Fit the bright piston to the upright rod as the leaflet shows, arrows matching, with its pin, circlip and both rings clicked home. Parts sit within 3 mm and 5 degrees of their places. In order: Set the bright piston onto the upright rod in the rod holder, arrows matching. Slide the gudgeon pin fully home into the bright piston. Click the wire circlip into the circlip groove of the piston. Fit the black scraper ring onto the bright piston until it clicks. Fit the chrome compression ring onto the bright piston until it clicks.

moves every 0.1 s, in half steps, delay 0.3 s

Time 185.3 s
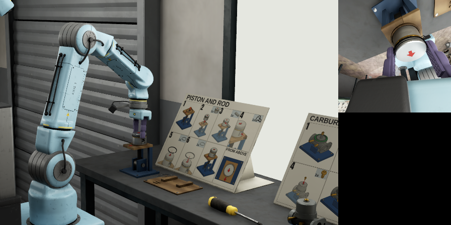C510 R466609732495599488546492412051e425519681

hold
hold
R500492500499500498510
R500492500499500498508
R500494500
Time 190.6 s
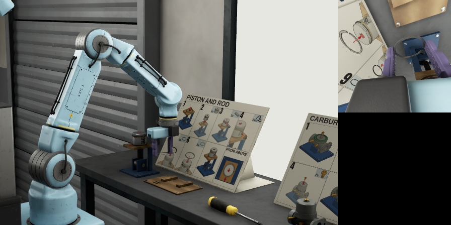C510 R496621719502600497417500444051e434523685

R457472516501422507500
R455490518501420507500
R454498513498420507500
R457500514498422507500
R456500515498422507500
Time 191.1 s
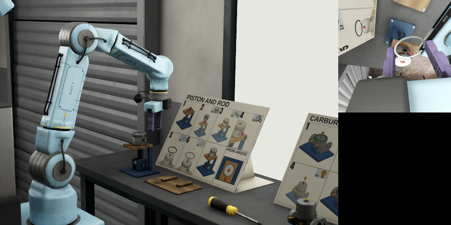C510 R486599722498600499463498407051e425518677

R457500514497422505500
R457502514494422505500
R459502512494424505500
R462502513495428504500
R472514510497446502500
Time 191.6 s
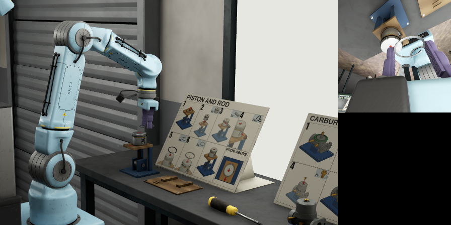C510 R473598727494600493543496410051e422518676

R482526507497466500500
R491522502498484501500
hold
R500500500500500500500
hold
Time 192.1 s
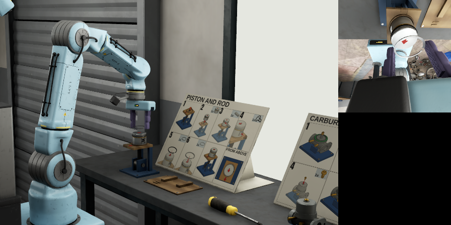C510 R465601729497599486584495446051e420518677

R500500500
R501508502502500499500
R500516503
R500518503
R498516501
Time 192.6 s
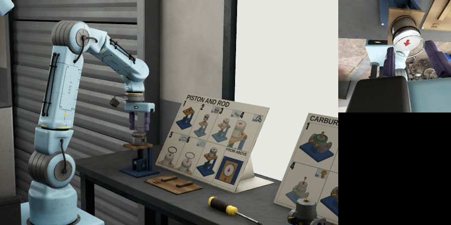C510 R464602730498599486585495448051e420518677

R500510500
R500504500
hold
hold
R500502500500500500510
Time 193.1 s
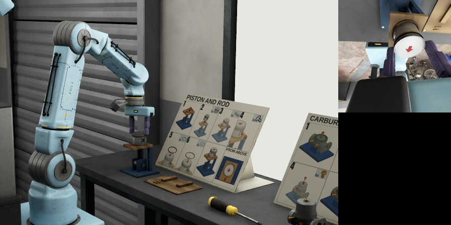C510 R464606730498599487585495448051e421518678

R500502500500500500506
hold
hold
R500500500
R498500501
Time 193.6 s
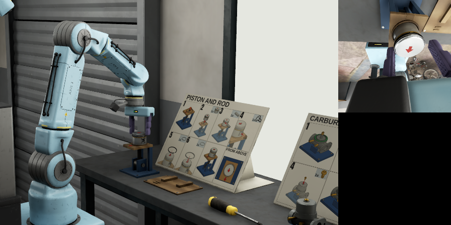C510 R464606730498599487585495448057e421518678

R497496502509500498500
R498490504522500495500
R500488500525500496500
R503494498
hold
R503500500
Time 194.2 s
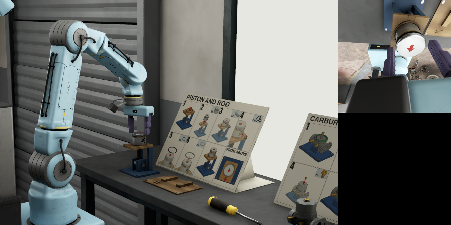C510 R464605731500600497585498448057e419517675

hold
hold
hold
R500500500500500500492
hold
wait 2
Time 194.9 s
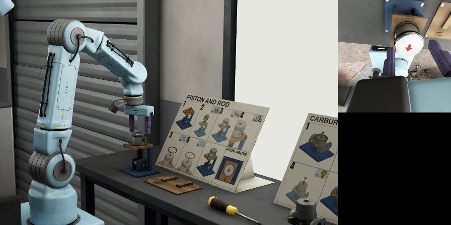C510 R464604730501600500585499448057e417517673

R500506500
R500514500
R500518500
R499520498
R500522500
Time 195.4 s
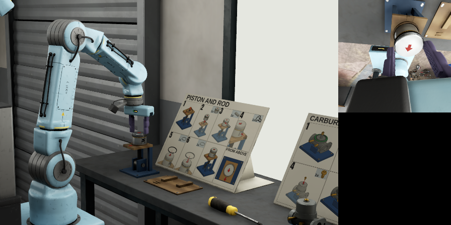C510 R464605730501600500585499448049e417517673

hold
R500514500
R500502500
R499496498
hold
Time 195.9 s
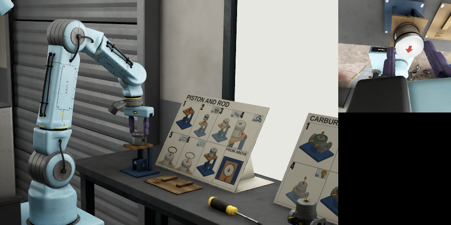C510 R464605730502600500585499448049e418517673

R500498500
hold
hold
R500500500500500500509
R500500500
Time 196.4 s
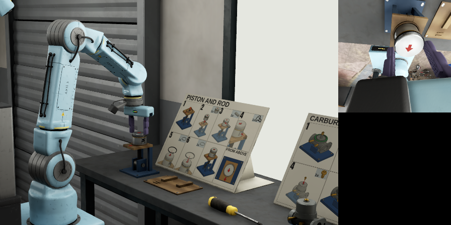C510 R464605730501600500585499448049e417517673

hold
hold
R498500501
R497500502
R497502502
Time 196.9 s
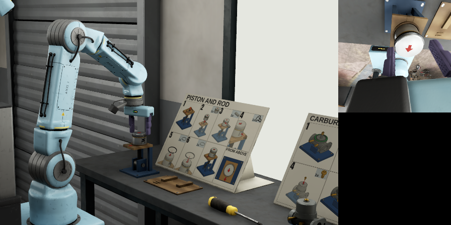C510 R464605730501600500585499448058e417517673

R498506501
R500508500
R502504499
hold
R502500499
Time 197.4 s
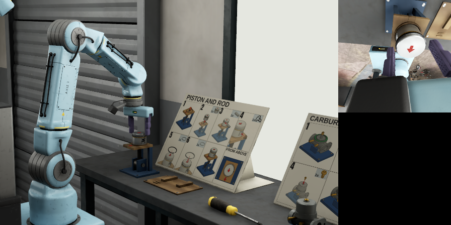C510 R464605731501600500585499448058e417517673

hold
hold
R500500500500500500487
hold
hold
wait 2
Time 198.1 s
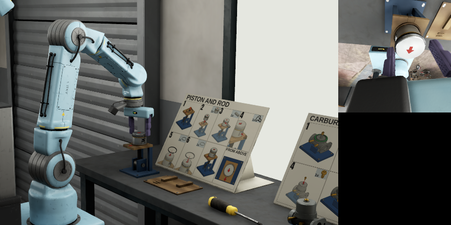C510 R464606730501600500585499448057e418517674

hold
R500498500500500500490
R500496500
R500494500
hold
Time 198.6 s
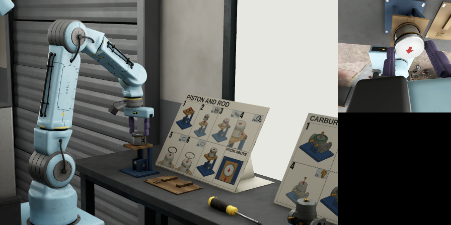C510 R464606730501600500585499448051e418517674

hold
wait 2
R500494500500500500510
R500494500500500500508
hold
hold
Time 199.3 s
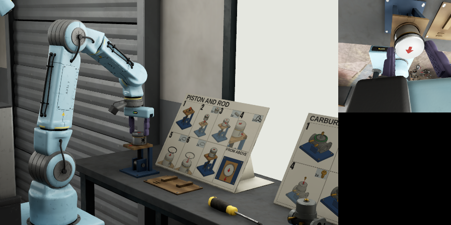C510 R464606730500600500585500448051e418517674

R500502500
hold
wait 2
R498480501
R494458502
R494436502
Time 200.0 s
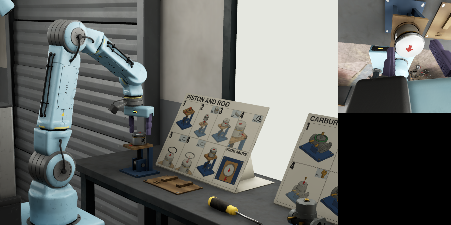C510 R464605730500600500585500448059e418517673

R498426501
R500430500
R500448500
R501470502
R502490499
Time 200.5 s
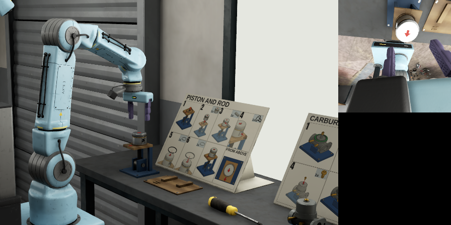C510 R463590731500600500585500448059e414516670

hold
hold
hold
hold
hold
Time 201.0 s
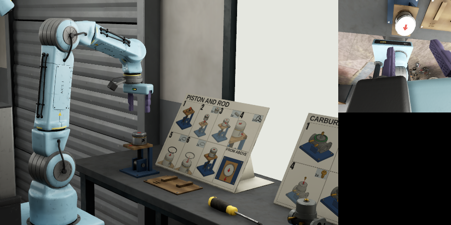C510 R463585731500600500585500448059e412516668

hold
hold
hold
hold
hold
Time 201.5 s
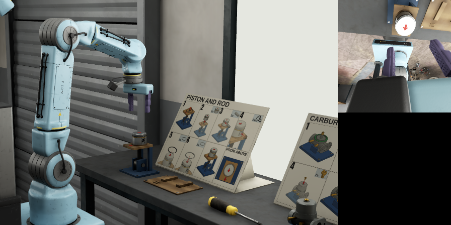C510 R463585731500600500585500448059e412516668

hold
hold
hold
hold
hold
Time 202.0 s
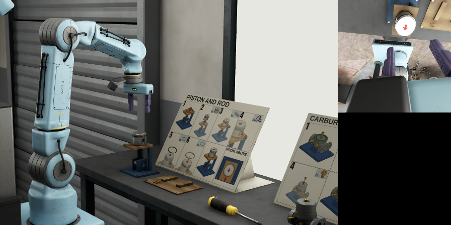C510 R463585731500600500585500448059e412516668

done
